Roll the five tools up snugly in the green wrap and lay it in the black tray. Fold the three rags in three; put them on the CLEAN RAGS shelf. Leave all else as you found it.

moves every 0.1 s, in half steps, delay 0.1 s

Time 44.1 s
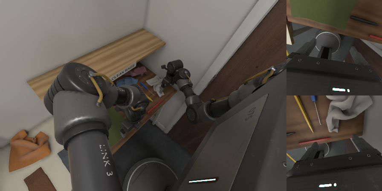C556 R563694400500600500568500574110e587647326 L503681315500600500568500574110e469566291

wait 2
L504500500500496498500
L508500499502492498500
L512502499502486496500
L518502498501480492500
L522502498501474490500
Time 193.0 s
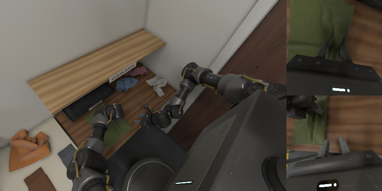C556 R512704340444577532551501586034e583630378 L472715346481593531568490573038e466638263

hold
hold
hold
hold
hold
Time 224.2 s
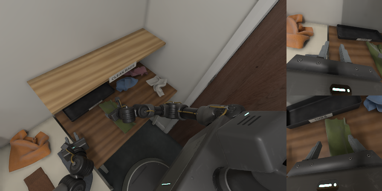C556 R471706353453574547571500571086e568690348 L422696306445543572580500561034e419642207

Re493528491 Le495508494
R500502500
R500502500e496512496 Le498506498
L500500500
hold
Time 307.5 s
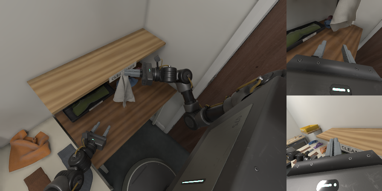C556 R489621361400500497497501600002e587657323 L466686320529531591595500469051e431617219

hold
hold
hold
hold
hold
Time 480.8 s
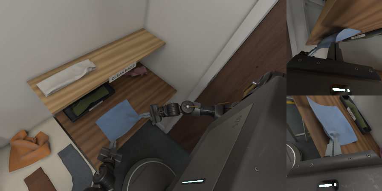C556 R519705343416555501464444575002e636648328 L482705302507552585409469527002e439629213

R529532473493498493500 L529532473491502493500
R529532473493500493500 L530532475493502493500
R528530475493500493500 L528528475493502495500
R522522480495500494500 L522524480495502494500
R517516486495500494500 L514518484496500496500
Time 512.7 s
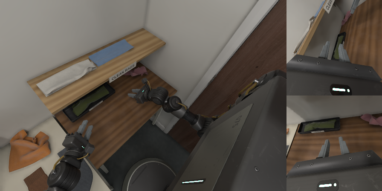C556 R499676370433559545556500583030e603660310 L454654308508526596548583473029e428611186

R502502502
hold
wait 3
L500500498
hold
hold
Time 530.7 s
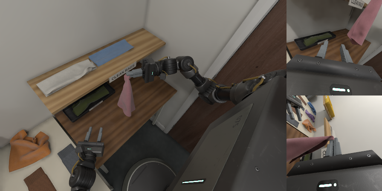C556 R492619354406506467489402514002e609642355 L459672310501521598600500498040e441629189

hold
hold
hold
hold
hold
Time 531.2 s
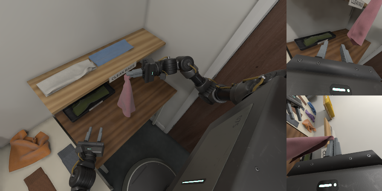C556 R492619354406506467489402514002e609642355 L459672310501521598600500498040e441629189

hold
hold
hold
hold
hold
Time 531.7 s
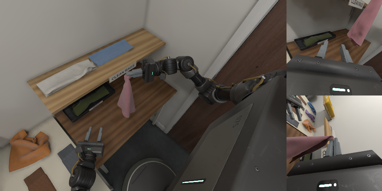C556 R492619354406506467489402514002e609642355 L459672310501521598600500498040e441629189

hold
hold
hold
hold
hold
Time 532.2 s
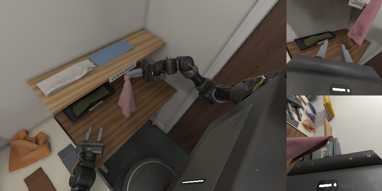C556 R492619354406506467489402514002e609642355 L459672310501521598600500498040e441629189

hold
hold
hold
hold
hold
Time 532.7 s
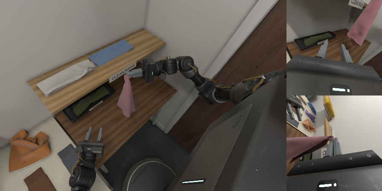C556 R492619354406506467489402514002e609642355 L459672310501521598600500498040e441629189

hold
hold
hold
hold
hold
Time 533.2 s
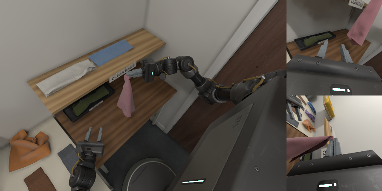C556 R492619354406506467489402514002e609642355 L459672310501521598600500498040e441629189

hold
hold
hold
hold
R498486496 L500496498504498502500
R495470494498502502500 L498490496508496503500
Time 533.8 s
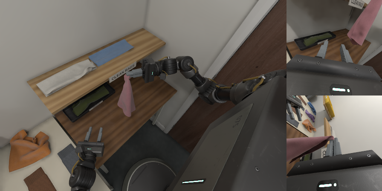C556 R492619354406506467489402514002e609642355 L459672310501521598600500498040e441629189

R493450491498502504500 L495486492515494505500
R491436489498502504500 L491480491519494504500
R489428489498502504500 L493478491523492506500
R489428489498502504500e464488520 L491476493523492506500
R489428489499502506500 L493478491523492506500
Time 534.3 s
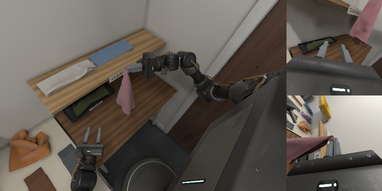C556 R490607352405503468492402515002e604640359 L458668308496508600600503503040e444632187

R489428489499502506500 L491478491521492506500
R489428489498502504500 L493480491521492506500
R489430489498502504500 L493478493523492506500
R489438489500502504500 L493476491525492505500
R491446491500502504500 L491474491525492505500
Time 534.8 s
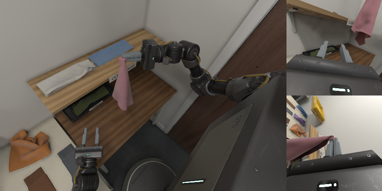C556 R487589350405499470496401517002e595635365 L456662306490489599599507511040e450637186

R493456491 L491470491527490507500e524522514
R493464493498502502500 L491468493529490507500
R491468491 L495468492529490507500
R489468491498502502500 L495468494529488507500
R489468487 L498466496529488507500
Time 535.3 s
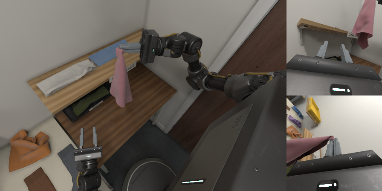C556 R485578347404496472499402517002e588630370 L454655304484466593597509521040e456642189

R486468485500502504500 L500464498529490507497
R484468484 L500460500529490507500
R482468482498502504500 L504460504529490507500
R480466478 L507460505529490507500
R475464474498502504500 L507458509531488509500
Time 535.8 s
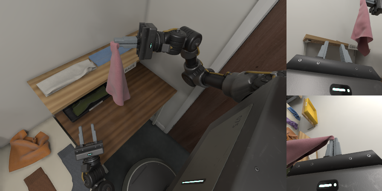C556 R481569343404494473501402518002e578625372 L454645304478441578594508533037e467650198

R471460469500502504500 L509456509529488507500
R468458467500502504500 L509454511529490507496
R468456465498502504500 L509454509529490507500e548518555
R468456465498502504500 L509454511531490507495e556518559
R468456465498504504500 L511456509529490507500e557514563
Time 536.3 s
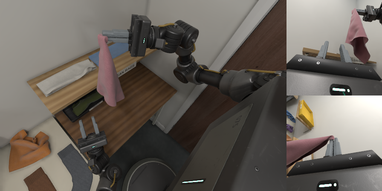C556 R473559335404490475505402519002e563618371 L456633306477422558590505543032e479655212

R468458467498504504500 L511458509529490507500e553508563
R471462471498502504500 L509462509525490507500e550504557
R475468474500502504500 L507468509521492506500e547504549
R484476482500502504500 L505474506517494504500
R489484487 L504482504510496503500
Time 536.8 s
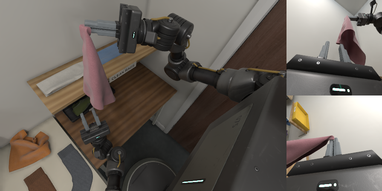C556 R466550329404487477508402519002e552613369 L458625308478411539587500550032e489656224

R495490492 L502490502506498501500
hold
R500500500
hold
hold
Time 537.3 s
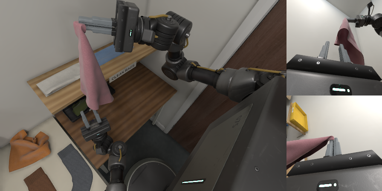C556 R465548327404486477509402519002e549612368 L459622309478408534586498551032e492656228

hold
hold
hold
hold
hold
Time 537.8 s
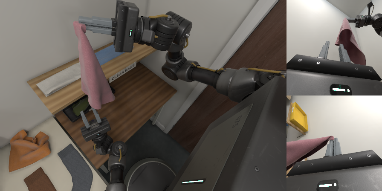C556 R465548327404486477509402519002e549612368 L458622309478409534586498551032e492656228

hold
hold
hold
hold
hold
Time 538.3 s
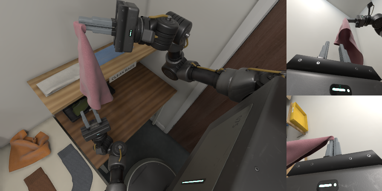C556 R465548327404486477509402519002e549612368 L458622309478409534586498551032e492656228

hold
hold
hold
hold
hold
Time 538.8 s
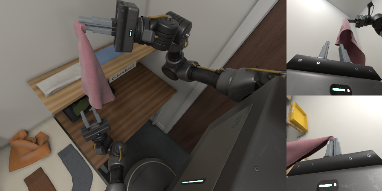C556 R465548327404486477509402519002e549612368 L458622309478409534586498551032e492656228

hold
hold
hold
hold
hold
